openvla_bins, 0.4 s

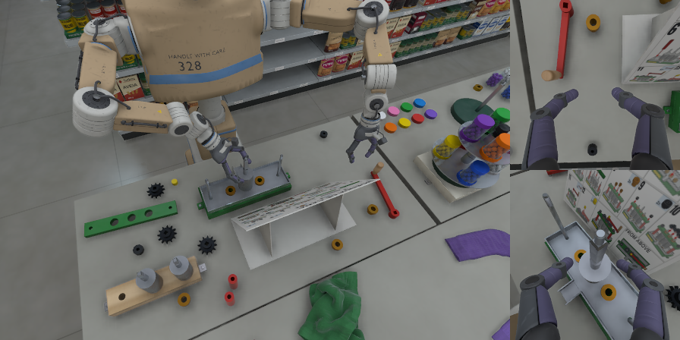R -37 1 946, 64 58 51, -29 79 -54, 67, tips 0 -42 146, 0 42 147. L 387 -48 995, 6 73 68, -92 31 -24, 51, tips 0 34 146, 0 -34 147. Base. Camera 944, 3 -54 -84

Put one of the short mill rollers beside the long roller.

77 129 89 132 128 148 139 128 128 128 128 128 128 128 128 128 128 128 128 103 128 128 128 128 128 128 128 128 128
